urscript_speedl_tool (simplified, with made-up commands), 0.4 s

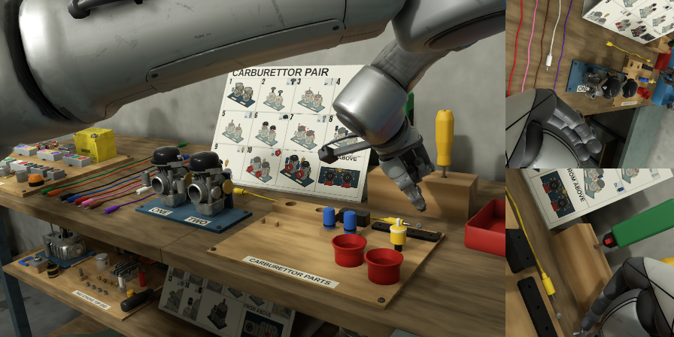R 250 307 747, 42 90 -5, 29 -8 95, 0, tips 17 39 135, 18 60 136, 7 47 74, -11 45 66. L -414 115 1091, 28 -18 -94, -47 -88 3, 22, tips 15 -31 134, 25 -69 136, 6 -70 135, -11 -70 131. Base. Camera 1204, -2 30 95, 100 8 0

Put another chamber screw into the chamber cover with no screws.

right: speedl(in_tool([0.168, 0.041, -0.151, 0.07, -0.02, 0.14]), a=5)
right: rq_move(255)
right: set_thumb([0.000, 0.000, 0.000])
right: set_index([0.000, 0.000, 0.000])
right: set_middle([0.000, 0.000, 0.000])
right: set_ring([0.000, 0.000, 0.000])
left: speedl(in_tool([0.000, -0.001, -0.002, 0.00, 0.00, 0.00]), a=5)
left: rq_move(201)
left: set_thumb([0.000, 0.000, 0.000])
left: set_index([0.000, 0.000, 0.000])
left: set_middle([0.000, 0.000, 0.000])
left: set_ring([0.000, 0.000, 0.000])
set_base([0.000, 0.000, 0.000])
